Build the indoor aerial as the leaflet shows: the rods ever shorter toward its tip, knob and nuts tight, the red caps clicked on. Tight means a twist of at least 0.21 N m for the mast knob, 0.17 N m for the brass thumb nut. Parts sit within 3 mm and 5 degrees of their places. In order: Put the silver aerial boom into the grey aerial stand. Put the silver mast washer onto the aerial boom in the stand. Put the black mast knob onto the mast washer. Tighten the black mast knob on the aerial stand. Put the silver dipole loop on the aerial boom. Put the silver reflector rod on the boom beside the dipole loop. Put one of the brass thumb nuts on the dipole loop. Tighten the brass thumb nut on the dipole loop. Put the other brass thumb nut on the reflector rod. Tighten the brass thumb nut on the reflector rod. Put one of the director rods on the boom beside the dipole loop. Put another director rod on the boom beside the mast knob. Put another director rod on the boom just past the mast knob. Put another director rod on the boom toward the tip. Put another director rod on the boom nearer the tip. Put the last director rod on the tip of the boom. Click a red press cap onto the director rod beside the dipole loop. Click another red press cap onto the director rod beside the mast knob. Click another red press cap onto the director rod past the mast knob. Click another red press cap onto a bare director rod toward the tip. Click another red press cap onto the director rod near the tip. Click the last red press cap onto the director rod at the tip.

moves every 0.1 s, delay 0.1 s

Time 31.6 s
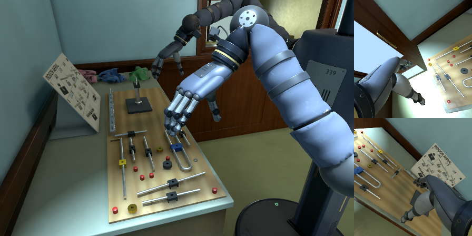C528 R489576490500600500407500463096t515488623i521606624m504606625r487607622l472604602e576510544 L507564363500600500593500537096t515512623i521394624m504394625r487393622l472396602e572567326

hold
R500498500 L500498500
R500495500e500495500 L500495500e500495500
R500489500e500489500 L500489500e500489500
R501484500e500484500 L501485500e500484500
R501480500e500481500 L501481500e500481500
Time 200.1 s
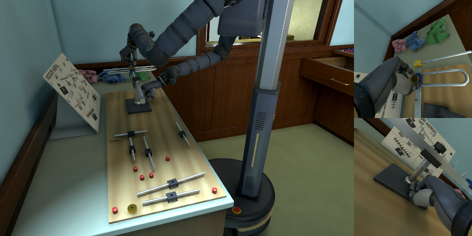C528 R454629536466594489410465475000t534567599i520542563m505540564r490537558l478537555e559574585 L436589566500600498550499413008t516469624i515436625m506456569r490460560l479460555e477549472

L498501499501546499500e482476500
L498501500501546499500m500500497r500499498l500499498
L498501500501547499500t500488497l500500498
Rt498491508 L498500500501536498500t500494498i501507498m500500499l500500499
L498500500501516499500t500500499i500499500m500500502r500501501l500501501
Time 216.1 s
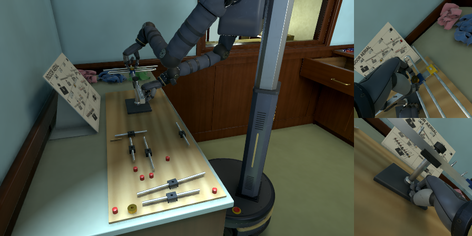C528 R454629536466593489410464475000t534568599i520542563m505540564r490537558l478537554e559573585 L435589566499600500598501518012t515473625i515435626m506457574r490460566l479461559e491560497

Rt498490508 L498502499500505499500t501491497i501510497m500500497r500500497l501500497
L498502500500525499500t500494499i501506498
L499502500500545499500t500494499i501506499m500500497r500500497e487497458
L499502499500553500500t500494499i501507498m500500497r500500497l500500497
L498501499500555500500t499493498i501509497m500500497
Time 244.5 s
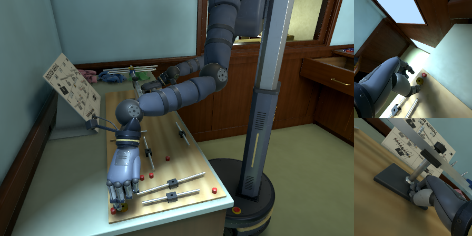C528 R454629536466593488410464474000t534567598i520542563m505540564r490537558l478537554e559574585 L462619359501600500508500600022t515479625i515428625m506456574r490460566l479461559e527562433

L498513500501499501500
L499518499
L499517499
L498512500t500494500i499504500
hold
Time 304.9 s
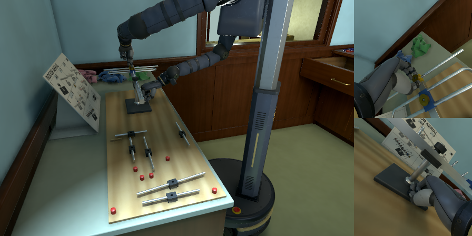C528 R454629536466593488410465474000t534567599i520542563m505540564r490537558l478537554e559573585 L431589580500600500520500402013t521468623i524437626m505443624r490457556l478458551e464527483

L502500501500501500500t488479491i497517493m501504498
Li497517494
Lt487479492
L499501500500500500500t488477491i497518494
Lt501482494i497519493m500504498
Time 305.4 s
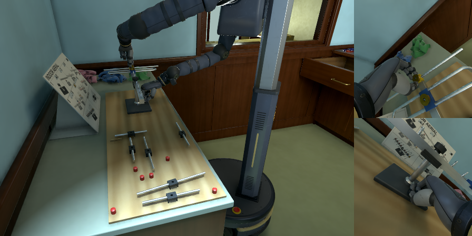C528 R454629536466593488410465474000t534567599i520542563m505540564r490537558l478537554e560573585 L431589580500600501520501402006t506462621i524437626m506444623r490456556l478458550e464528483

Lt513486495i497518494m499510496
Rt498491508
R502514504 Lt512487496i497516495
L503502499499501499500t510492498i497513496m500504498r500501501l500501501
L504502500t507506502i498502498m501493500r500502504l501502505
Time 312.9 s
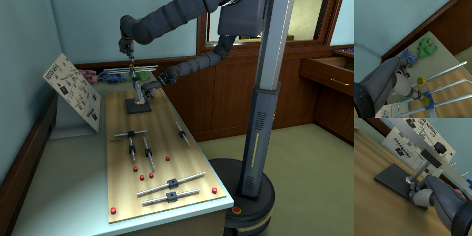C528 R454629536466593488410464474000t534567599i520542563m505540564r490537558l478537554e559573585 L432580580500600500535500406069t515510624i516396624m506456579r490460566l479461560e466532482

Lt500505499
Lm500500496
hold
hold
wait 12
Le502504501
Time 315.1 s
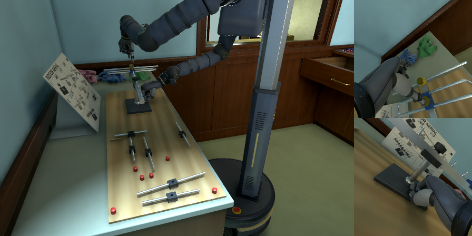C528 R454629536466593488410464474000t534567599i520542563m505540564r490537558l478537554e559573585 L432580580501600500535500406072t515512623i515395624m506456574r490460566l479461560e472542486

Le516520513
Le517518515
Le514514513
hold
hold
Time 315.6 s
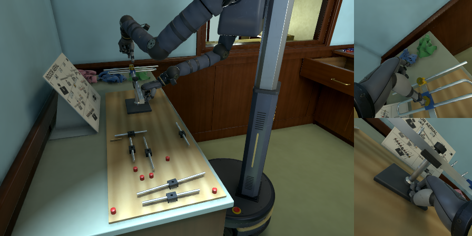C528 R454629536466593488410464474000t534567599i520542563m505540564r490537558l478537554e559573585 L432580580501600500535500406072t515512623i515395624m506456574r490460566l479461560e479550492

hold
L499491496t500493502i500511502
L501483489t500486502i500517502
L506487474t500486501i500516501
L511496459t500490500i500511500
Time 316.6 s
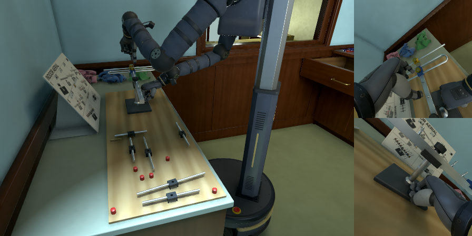C528 R454629536466593488410464474000t534567599i520542563m505540564r490537558l478537554e559573585 L443574547500600500536500407037t515493625i515426626m506456574r490459566l479461560e486555460

L513502449500499499500t500489500
L513502450t500490500
L514501450t500498499i500505499l500500499
L514502450t500489498i501514497m500500498r500500498l500499498
L513502450t500498500i500502500m500500501r500501500l500499500
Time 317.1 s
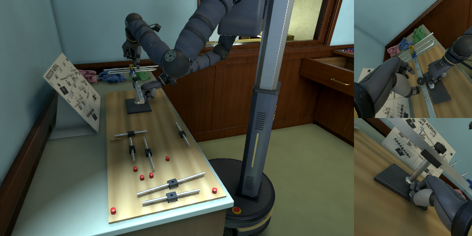C528 R454629536466593488410464474000t534567599i520542563m505540564r490537558l478537554e559573585 L452574516500600501537501407016t515477624i516436624m506457573r490460565l479461559e500549433

L513503450t500490499i500506499m500500499r500500498l500500499e532475454
L513504450499500500500t500502501i499492501m500500501r500500501l500500501e535474458
L513505450e539475464
L513507451499499499500e543482473
L514510451e547492482
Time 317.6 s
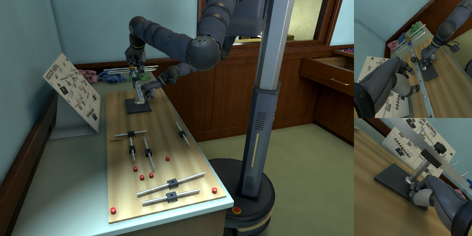C528 R454629536466593488410464474000t534567599i520542563m505540564r490537558l478537554e559573585 L460576491499600500537500407020t515478625i515429625m506457574r490460566l478461560e521537411

L514512451
L513513450
L512514450
L513516451
L513517452500499499500
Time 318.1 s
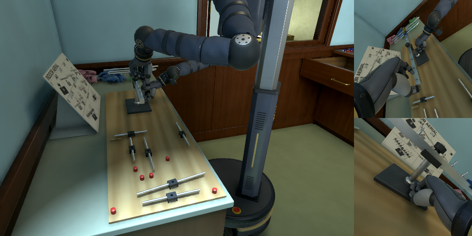C528 R454629536466593488410464474000t534567599i520542563m505540564r490537558l478537554e559574585 L469583461499600500538500407021t515478625i515428625m506457574r490460566l478461560e546537409

L513518452
L513519452
L513519452e522510512
L512519453e517511512
L512520454
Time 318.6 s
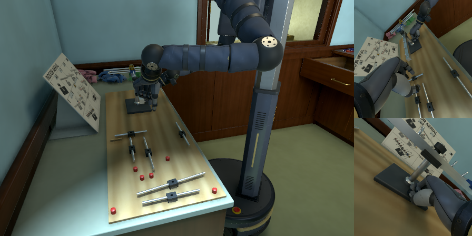C528 R454629536466593488410464474000t534567599i520542563m505540564r490537558l478537554e559573585 L477592437499600501538501408021t515478625i515428625m506457574r490460566l478461560e560539414

L512520453
L513520453
L513520454499499500500
L512520454
L512519454
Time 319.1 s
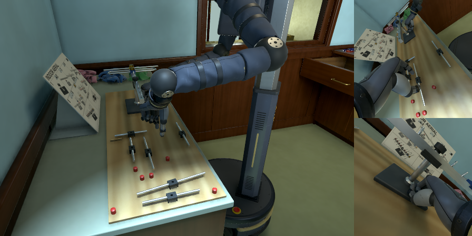C528 R454629536466593488410464474000t534567599i520542563m505540564r490537558l478537554e559573585 L485602411499600500539500408021t515478625i515428625m506457574r490460566l478461560e562539414

L512519453
L512520453
L511519456
L511519460500499499500
L507519471
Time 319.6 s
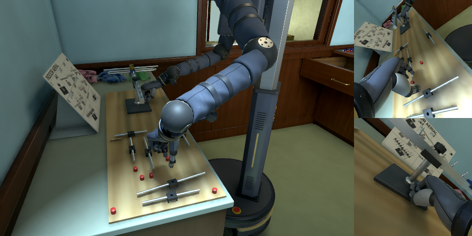C528 R454629536466593488410464474000t534567599i520542563m505540564r490537558l478537554e559573585 L493613386499600501540501408021t515478625i515428625m506457574r490460566l478461560e551539411

L503516482
L500510492
hold
hold
hold
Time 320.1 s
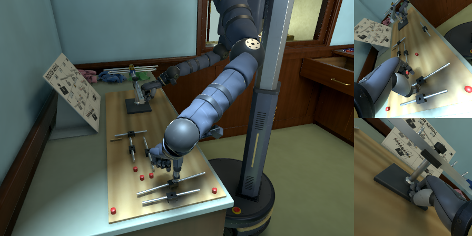C528 R454629536466593488410464474000t534567599i520542563m505540564r490537558l478537554e559573585 L494617381500600500540501408021t515478625i515428625m506457574r490460566l478461560e546540411

hold
hold
L499500500
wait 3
L499509501499500500500
L500517501
L500519500
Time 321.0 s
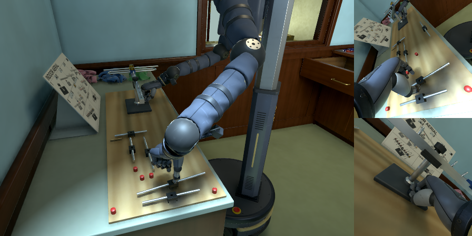C528 R454629536466593488410464474000t534567599i520542563m505540564r490537558l478537554e559573585 L494619381500600500540500408021t515478625i515428625m506457574r490460566l478461560e545541412

L499515500t500494500i500503500
L498509500t500493500i500504500
L498503500i500504500
Lt500495500i500504500
Lt500495500i500504500
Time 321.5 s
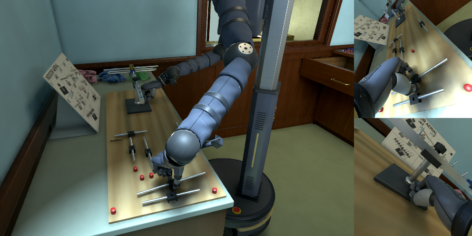C528 R454629536466593488410464474000t534567599i520542563m505540564r490537558l478537554e559573585 L494625381500600499540500408012t515471625i515432625m506457574r490460566l478461560e542542413

Li500504500
Lt500495500i500504500
Lt500497499i500502499
Lt500492497i501507498m500500498r500500498l501500498
L499499501t501487495i502513496m500500497r500500497
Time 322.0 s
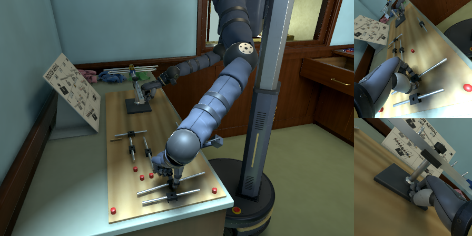C528 R454629536466593488410464474000t534567599i520542563m505540564r490537558l478537554e559573585 L495625381500600499540500408007t515468625i515434625m506457574r490460566l479461559e542542413

L498490503t501486495i502514496m500500497l501500497
L497480507t501487496m500500497r500500497
L495476522m500500497r500500497l501500498
L493477537500501499500m500500497r500500497l500500498e535495502
L491479545m500500497r500500497l500500498e531495503
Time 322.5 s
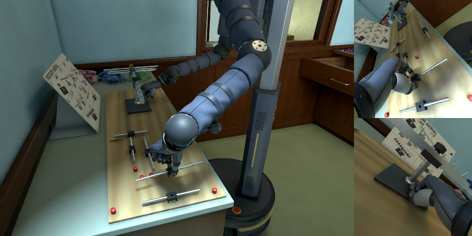C528 R454629536466593488410464474000t534567599i520542563m505540564r490537558l478537554e559573585 L493615390500600499539499408006t515467624i516435625m506456568r490460561l479461555e555540413

L490480548501501500500
L490480548501501500500m500500497r500499497l500499498
L490481547501501500500
L490481548501502500500e512507510
L490481548m500499498r499499499l500499498e509513513
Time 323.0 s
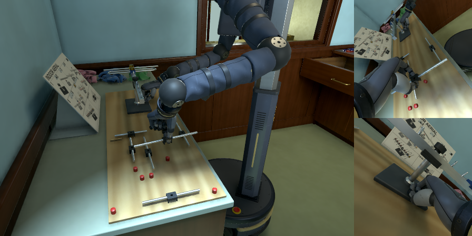C528 R454629536466593489410464474000t534567599i520542563m505540564r490537558l478537554e559573585 L488602419500600499537499407006t515467624i516435625m506456565r491459557l479460553e566540416

L490480547e505510509
L490480547500501500500
L490481547r500499499l500499499
L490481547501501500500
L488482548501502500500
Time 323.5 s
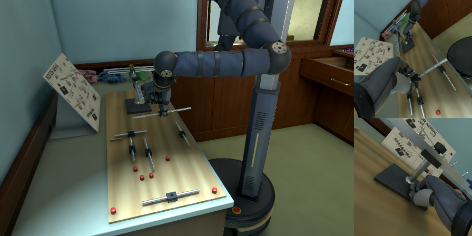C528 R454629536466593489410464474000t534567599i520542563m505540564r490537558l478537554e559573585 L483591445500600499535499406007t515467624i516435625m506455563r490458556l478458551e567543419

L487484548
L486486548
L484488549500501500500
L482490549
L482491548501501500500e460504496
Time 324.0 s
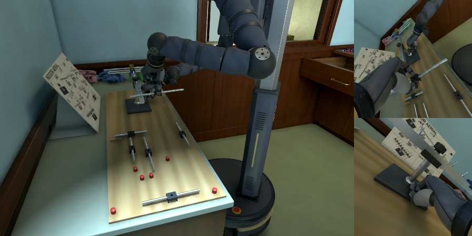C528 R454629536466593489410464474000t534567599i520542563m505540564r490537558l478537554e559574585 L477584470500600499533499406007t515467624i516435625m506455563r490458556l478458551e553547417

L481493548501502500500e456503498
L480494548e453507505
L479496548501501500500e452511512
L478497548e452513518
L477498548501501500500e454515525
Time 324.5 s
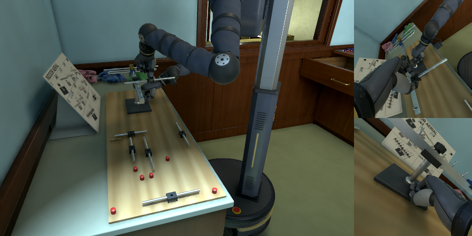C528 R454629536466593489410464474000t534567599i520542563m505540564r490537558l478537554e559574585 L466581496500600499531499405007t515467624i516435625m506455563r490458556l478458551e527551421

L476499548e457516533
L475500548500501500500e460517538
L475501548500501500500e463515542
L476502548501501500500e468513543
L476501547501501500500e471510544
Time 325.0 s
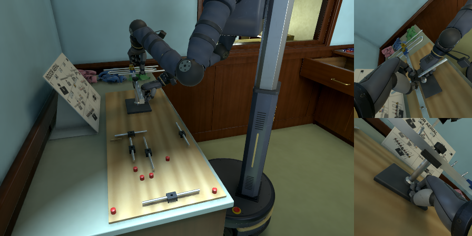C528 R454629536466593488410464474000t534567599i520542563m505540564r490537558l478537554e559573585 L454580522500600499529499404007t515467624i516435625m506455563r490458556l478458551e505559442

L476501547501502500500
L476501547
L477503546
L479506542500501500500
L484511530
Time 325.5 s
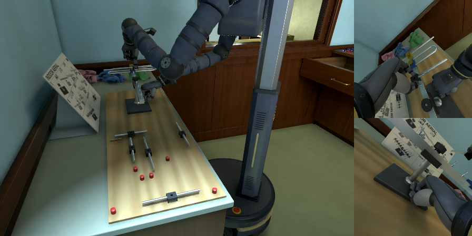C528 R454629536466593488410464474000t534567599i520542563m505540564r490537558l478537554e559573585 L441582549501600499526499403007t515467624i516435625m506455563r490458556l478458551e491560466

L490515516
L495511506
L498505501t502488496r500499500
hold
hold
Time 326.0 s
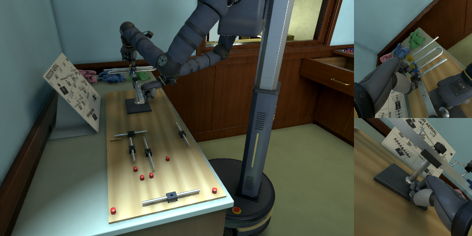C528 R454629536466593488410464474000t534567599i520542563m505540564r490537558l478537554e559573585 L440585552500600499526499403007t516467624i516435625m506455563r490457556l478458551e490561470

hold
L497501499501501500500
L496502498
L496503499501501499500
L497503500
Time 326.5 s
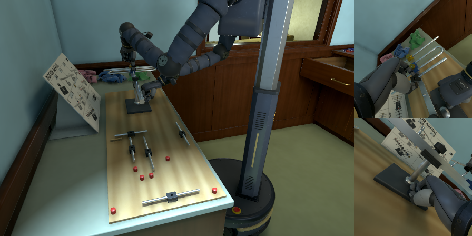C528 R454629536466593488410464474000t534567599i520542563m505540564r490537558l478537554e559573585 L440585551500600500525500403007t516467624i516435625m506455563r490457556l478458551e490561469

L498503500
L498503500
L498504500
Rt498490508 L498504500
L499504501
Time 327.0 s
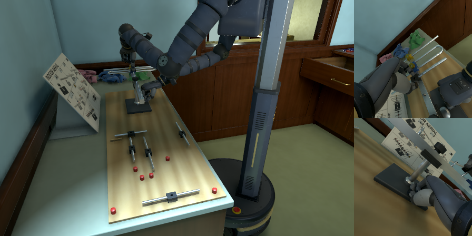C528 R454629536466593488410464474000t534567599i520542563m505540564r490537558l478537554e559573585 L439587551501600501525500403007t516467624i516435625m506455563r490457556l478458551e491561469

L499504501
L498505500
L498506500
L498506500
L498507500
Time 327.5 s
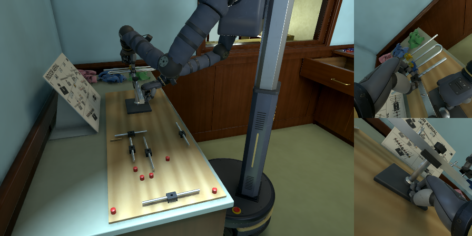C528 R454629536466593488410464474000t534567599i520542563m505540564r490537558l478537554e559573585 L439589551501600501525500403007t516467624i516435625m506455563r490457556l478458551e491561469

L498507500
L498507500
L498506500
hold
L498502500
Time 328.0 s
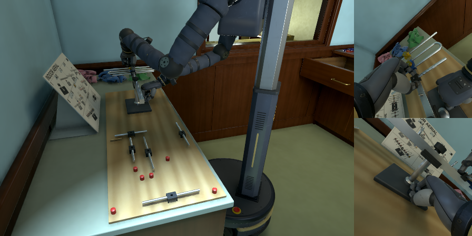C528 R454629536466593488410464474000t534567599i520542563m505540564r490537558l478537554e559573585 L439591551501600501525500403007t516467624i516435625m506455563r490457556l478458551e492562469

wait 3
Lt501494498i501507498
Lt500501500i500501500
Lt500501500i500498500
Lt500502500i500497500
Lt500503500i500496500
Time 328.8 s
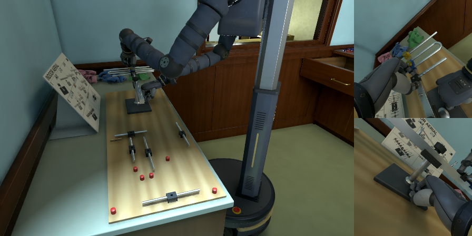C528 R454629536466593488410464474000t534567599i520542563m505540564r490537558l478537554e559573585 L439591551501600501525500403010t516469624i515433625m506455563r490457556l478458551e492562469

Lt500504500
L499501501t500506500i500499500m500501504r500501502l500501501
Lm500501507r500500504l501502505
L498501500m500501507r500501505l500502504
L498499499t499503500i499499500m500500506r500501503l501502506
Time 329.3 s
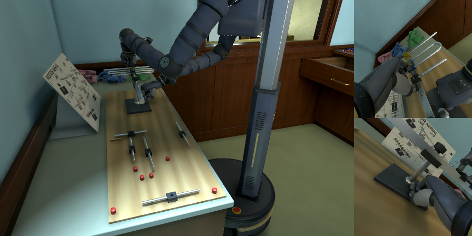C528 R454629536466593488410464474000t534567599i520542563m505540564r490537558l478537554e559573585 L440591551501600501525500403017t516475624i515430625m506457569r490458560l478460554e492562469

L498491496m500500502r500503504
L499483491500498500500i500499500m500500502l501501504
L500483474500491500500m500500502r500501503
R503515504 L501488458500485499500r500500502l500500501e516503468
L502492450500484499500e521503464
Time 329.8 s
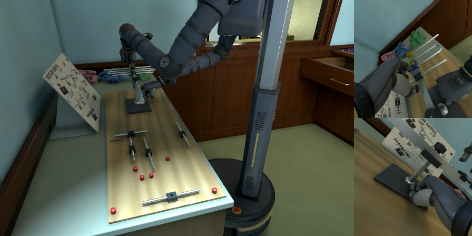C528 R454629536466593488410464474000t534567599i520542563m505540564r490537558l478537554e559573585 L440584543500600501534501406020t515477624i515429625m506457573r490460564l479461559e495562460

L502493448499483500500r500500501e523500462
L502493448499483500500e523497462
L502493449499483499500e524496464
L503495449500483499500e526495466
L503497448500483500500e530494468
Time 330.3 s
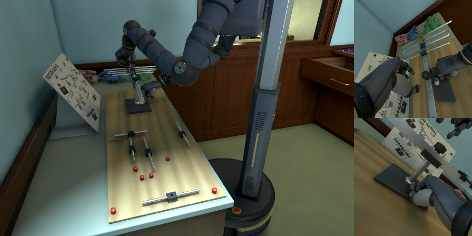C528 R454629536466593488410464475000t534567599i520542563m505540564r490537558l478537554e559574585 L442580514500600501562501422020t515477624i515429625m506457574r490460565l479461559e509560440

L505500448499483500500e533493471
L506503449499483499500e536494475
L508507449499483499500e539496480
L509510450499483499500e542498486
L511514451499483500500
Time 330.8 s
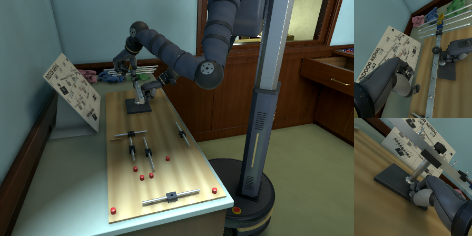C528 R454629536466593488410464475000t534567599i520542563m505540564r490537558l478537554e559573585 L447580485500600501584500446020t515477624i515429625m506457574r490460565l479461559e530558427

Rt499490508 L512517452499483500500
L513520453500483499500
L514522454500483499500
L515525456499483500500
L516526457499483500500
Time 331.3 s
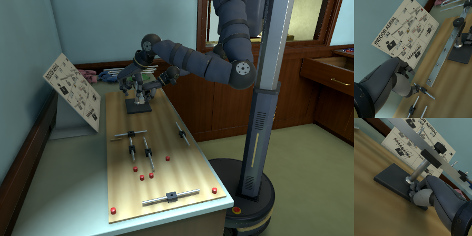C528 R454629536466593488410464475000t534567599i520542563m505540564r490537558l478537554e559573585 L455590459500600501597500476020t515477624i515429625m506457574r490460565l479461559e554557428

L516527458499483499500
L516528459499483499500
L516528459499483500500
L517527459499483500500
L516527460499483500500
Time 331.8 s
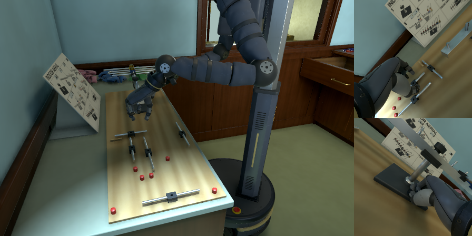C528 R454629536466593488410464475000t534567599i520542563m505540564r490537558l478537554e559573585 L466606433500600500599500512020t515478624i515429625m506457574r490460565l479461559e570558436

L514527464500484500500
L510524474500489500500
L505519485
L501511493
hold
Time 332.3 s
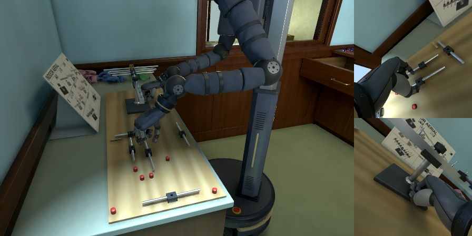C528 R454629536466593488410464475000t534567599i520542563m505540564r490537558l478537554e559573585 L472617421500600500596500528020t515478624i515429625m506457574r490460565l479461559e573559440

hold
hold
hold
L498509501500498499500
L498518501500497499500
L498519500
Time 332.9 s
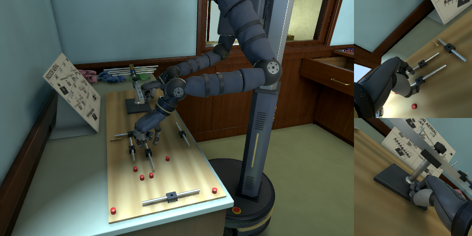C528 R454629536466593489410464475000t534567599i520542563m505540564r490537558l478537554e559573585 L472619421500600500596500529020t515478624i515429625m506457574r490460565l479461559e572561442

L499515500t500497500i500504500
L499509500t500496500
Li500504500
Lt500497500i500504500
Lt500497500i500504500
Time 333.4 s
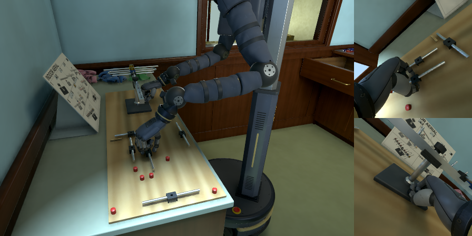C528 R454629536466593488410464475000t534567599i520542563m505540564r490537558l478537554e559573585 L472625421500600500595500530014t515474624i516433625m506457574r490460565l479461559e571562443

Rt498490508 Lt500497500i500505500
Lt500497500i500505500
Lt500497500i500503500
Li500503499
L498499501t500492498i501508497m500500498r500499498l500499498
